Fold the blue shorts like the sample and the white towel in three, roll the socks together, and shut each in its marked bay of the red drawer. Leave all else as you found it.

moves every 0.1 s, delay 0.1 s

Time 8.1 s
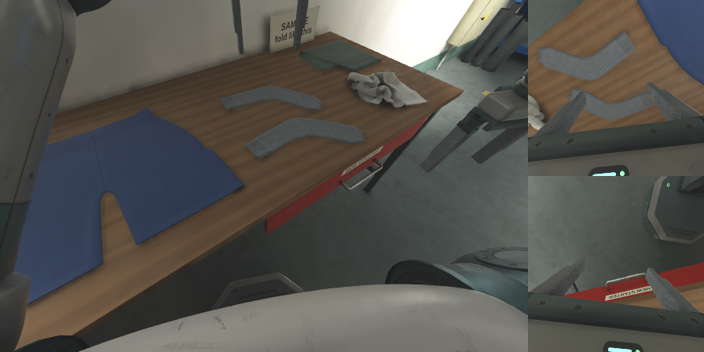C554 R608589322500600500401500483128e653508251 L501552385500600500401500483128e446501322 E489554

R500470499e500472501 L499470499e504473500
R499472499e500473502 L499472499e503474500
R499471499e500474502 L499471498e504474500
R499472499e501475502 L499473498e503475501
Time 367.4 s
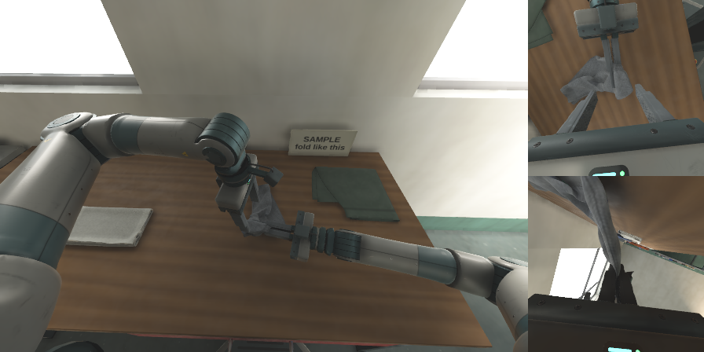C546 R488631327405508529473522406004e630613277 L486612325515598509475512404080e394562335 E502546

L461490508493496484500
L463494508493496483500
L464499507492496483500
L465502506492497482500
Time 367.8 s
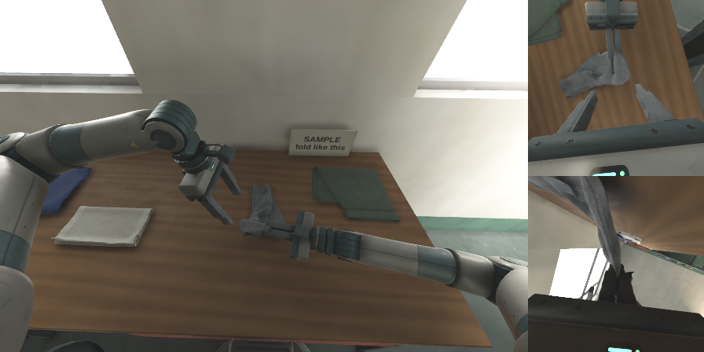C546 R488631327405508529473522406004e631613277 L474610328534594501481508402080e369566319 E502546

L464505505492497482500
L464508505493497482500
L468508504494497485500
L475507503495498488500
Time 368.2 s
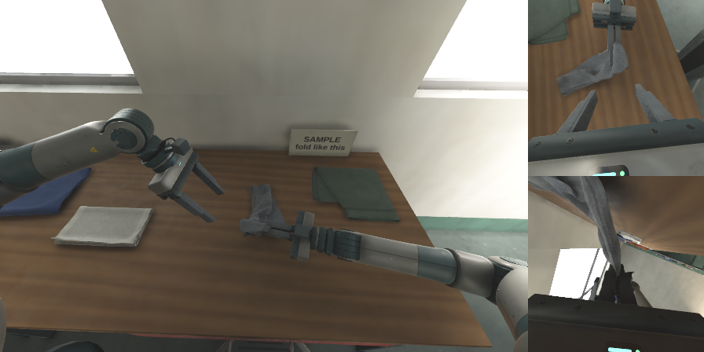C546 R488631327405509529474522406004e631613277 L461612331553584494486502401080e352571300 E502546

L485505502
hold
hold
hold
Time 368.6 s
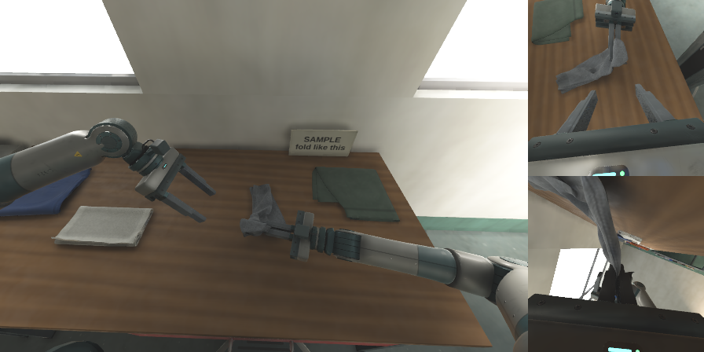C546 R488631327405508529473522406004e631613277 L458614331557582492486500401080e348572294 E502546

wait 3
L501499498
L502499498
hold
hold
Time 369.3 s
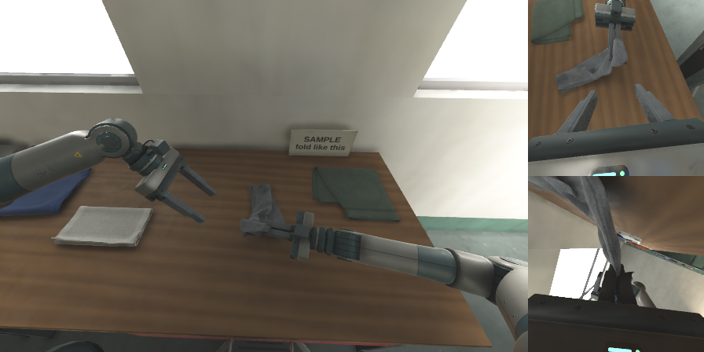C546 R488631327405508529473522406004e631613277 L458614331557582492486500401080e348572294 E502546

hold
R500499498493500502500
R499499498486501504500
R499499498480502506500
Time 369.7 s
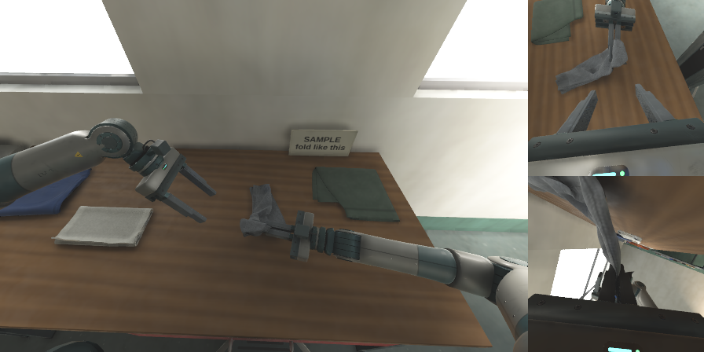C546 R488631327405509529473516405004e631613277 L459614331557582492486500401080e348572294 E502546

R498499498477502506500
R499499498477502506500
R499499498477501507500
R499500498477501507500
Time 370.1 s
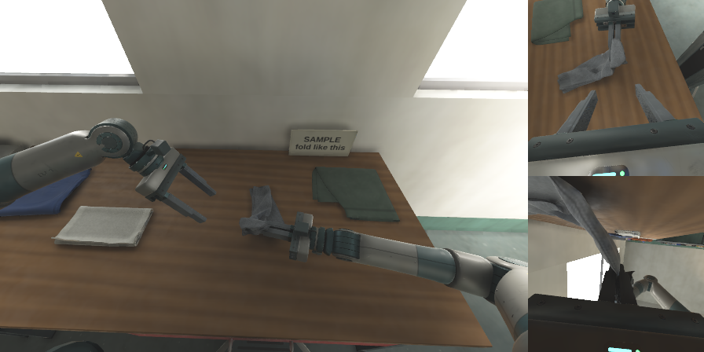C546 R487631326405509529471489405004e630613277 L459614331557582492486500401080e348572294 E502546

R498500498477502507500
R498499498477502506500
R498499497477502506500
R499499498477502507500
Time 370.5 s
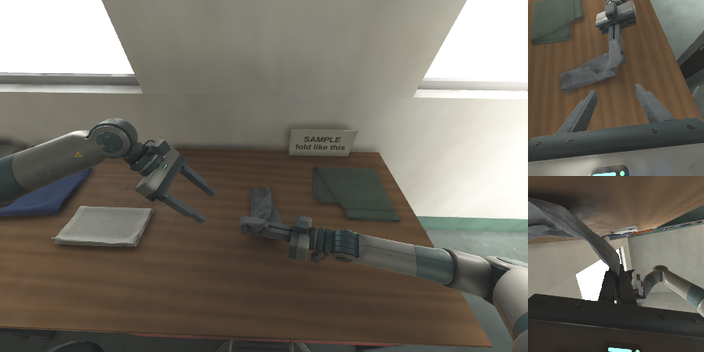C546 R487631326404509528471462412004e630614277 L459614331557582492486500401080e348572294 E502546

R499499498477502507500
R499499498477502507500
R499499498477501506500
R498499497477501506500
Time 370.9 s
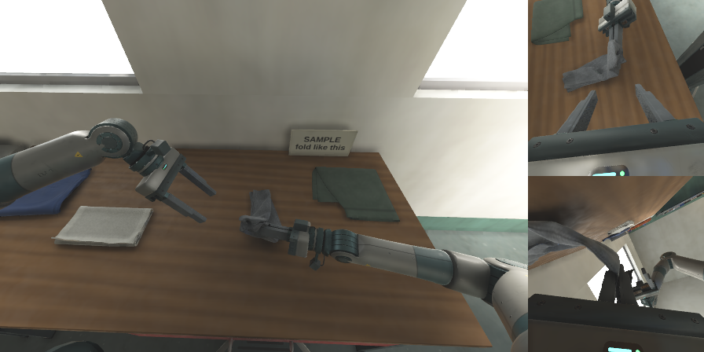C546 R486631326404508528474435429004e630615277 L459614331557582492486500401080e348572294 E502546

R498499498477501506500
R498499498477502507500
R499499498477502507500
R499499497476502506500
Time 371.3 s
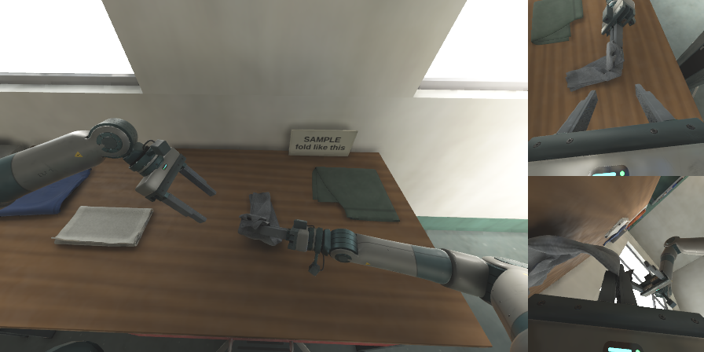C546 R486631325404508527478419446004e629615277 L459614331557582492486500401080e348572294 E502546

R499499498477502506500
R498499498477502506500
R498499498477502507500
R498499498477502507500
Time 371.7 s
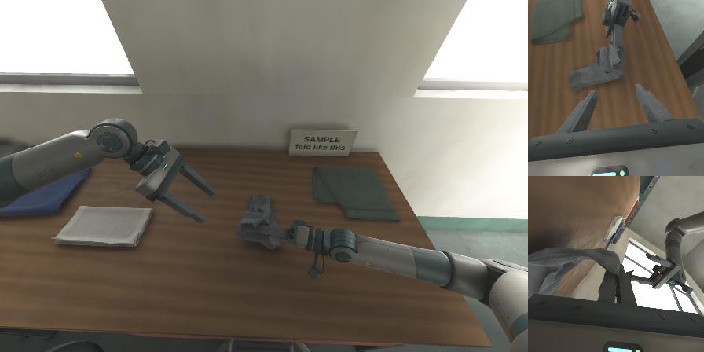C546 R485631325404508527484405474004e629616276 L459614331557582492486500401080e348572294 E502546

R498499497478501506500
R499499498484501504500
hold
hold
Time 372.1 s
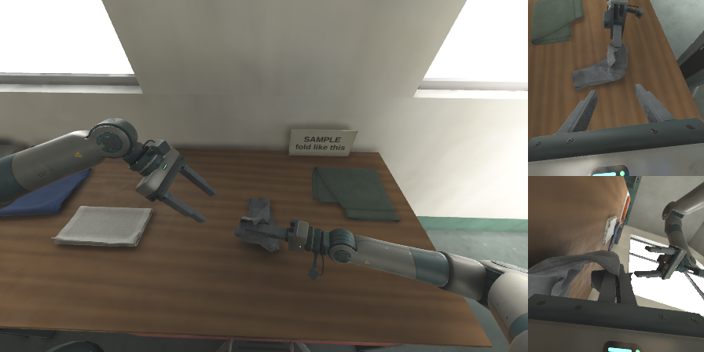C546 R485632325404509527488401490004e628617276 L459614331557582492486500401080e348572294 E502546

hold
hold
hold
hold
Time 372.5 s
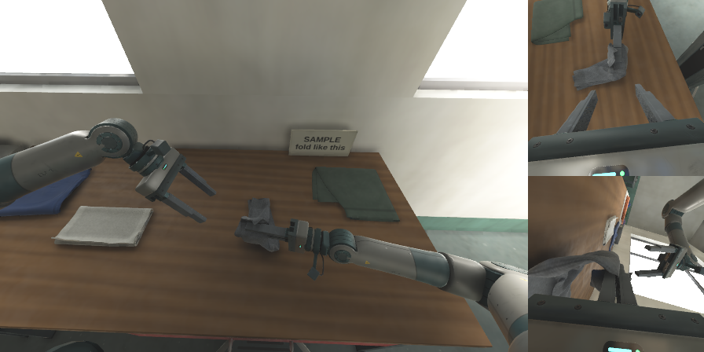C546 R485631325404509527488401491004e628617276 L459614331557582492486500401080e348572294 E502546

R501499498
hold
hold
hold
